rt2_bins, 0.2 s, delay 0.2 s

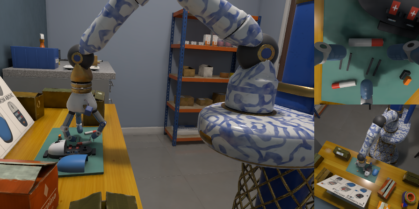R 539 -186 29, 0 -6 -100, 93 -36 2, 56, tips 0 -36 138, 31 18 138, -31 18 138. Base. Camera 565 529 312, -35 -91 -23, -94 35 6

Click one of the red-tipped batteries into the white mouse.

0 128 128 125 128 128 128 154 128 129 127 127 127 127 129 127 127 128 128 128
